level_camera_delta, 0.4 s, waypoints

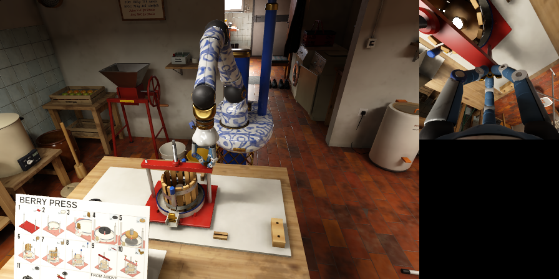R -26 510 686, 0 100 0, 100 0 8, 10, tips 0 -9 146, 10 7 146, -14 9 147. Base. Camera 1545, -2 52 86, 100 3 0

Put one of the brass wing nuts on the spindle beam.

R504500502500599500490t501509495i485497493m518490489 B500500500
